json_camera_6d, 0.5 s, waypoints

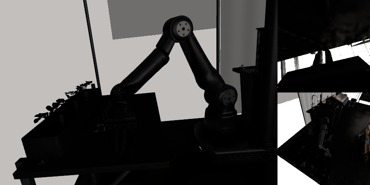R -60 179 624, 4 77 -63, 99 -9 -6, 11. Base. Camera 348, -11 -96 -27
{"arm": {"position": [-0.060, 0.179, 0.624], "rotation": [0.104, 0.629, 0.771, 0.994, -0.094, -0.057], "gripper": 0.011}, "base": [0.000, 0.000, 0.000]}

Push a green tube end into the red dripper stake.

{"arm": {"position": [-0.067, 0.152, 0.618], "rotation": [0.070, 0.619, 0.782, 0.998, -0.050, -0.050], "gripper": 0.000}, "base": [0.000, 0.000, -0.001]}
